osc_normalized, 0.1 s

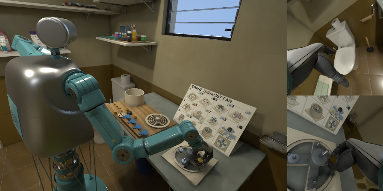R 395 -649 47, -1 0 -100, 76 -65 -1, 24, tips 15 27 124, 24 66 125, 7 65 125. L 365 446 157, 0 0 -100, -91 -42 0, 96, tips 15 12 123, 21 -106 124, 4 -106 125. Base. Camera -194 -767 627, 69 59 -42, 66 -75 4

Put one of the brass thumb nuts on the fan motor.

[0.000, 0.000, 0.000, 0.002, -0.014, 0.298, 0.51, -0.002, 0.010, 0.000, 0.000, 0.000, 0.000, 0.000, 0.000, 0.000, 0.000, 0.000, 0.000, 0.000, 0.000, 0.000, -1.00, 0.000, 0.000, 0.000, 0.000, 0.000, 0.000, 0.000, 0.000, 0.000, 0.000, 0.000, 0.000]
